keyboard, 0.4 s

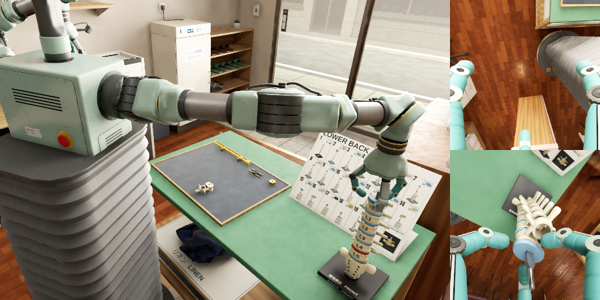R 391 491 626, 1 100 -2, 70 -2 -72, 45, tips 0 -31 133, 27 15 133, -27 15 133. L -578 324 1207, 0 100 0, 94 0 -34, 142, tips 0 82 147, 71 -41 147, -71 -41 147. Base. Camera 778, 2 49 87, 100 -3 0

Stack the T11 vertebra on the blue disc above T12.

R> a1 r10 z3
